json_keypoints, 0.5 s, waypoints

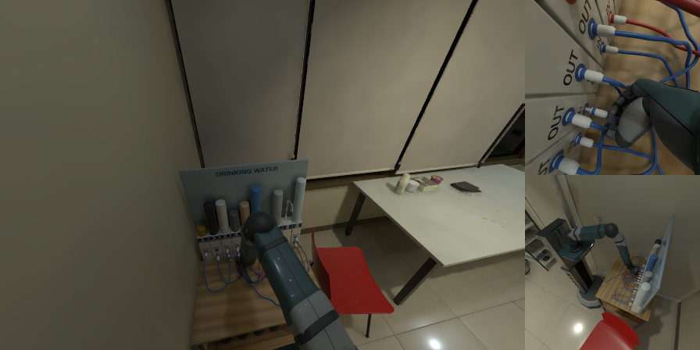R 619 183 829, 55 63 -55, -6 -63 -77, 0, tips 18 36 106, 19 51 108, 6 45 63. Camera 26 157 1775, 83 -16 -54, -19 -98 0
{"arm": {"points": [553.1, 107.8, 895.5, 619.6, 189.2, 836.7, 618.4, 176.5, 821.3], "thumb": [17.8, 35.7, 106.3], "index": [19.4, 50.6, 108.3], "middle": [6.5, 44.8, 62.6]}}

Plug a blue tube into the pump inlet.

{"arm": {"points": [560.3, 112.8, 896.7, 626.7, 194.8, 838.7, 625.6, 181.8, 822.7], "thumb": [19.0, 49.7, 98.7], "index": [22.3, 36.5, 97.8], "middle": [6.5, 44.9, 62.6]}}
